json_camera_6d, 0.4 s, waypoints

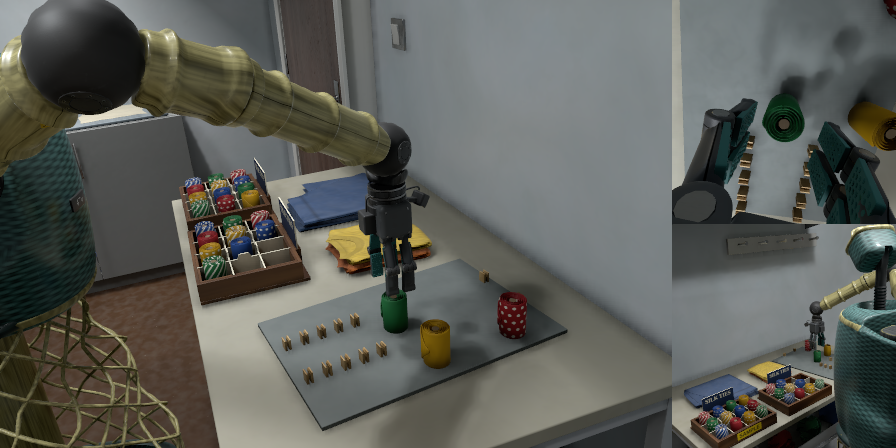R 99 90 1031, 9 91 41, 29 37 -88, 62. Base. Camera 630, -9 -91 -41
{"arm": {"position": [0.099, 0.090, 1.031], "rotation": [0.951, -0.203, 0.232, 0.293, 0.367, -0.883], "gripper": 0.062}, "base": [0.000, 0.000, 0.000]}

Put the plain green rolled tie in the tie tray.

{"arm": {"position": [0.103, 0.123, 1.046], "rotation": [0.951, -0.203, 0.231, 0.292, 0.362, -0.885], "gripper": 0.062}, "base": [0.000, 0.000, 0.000]}
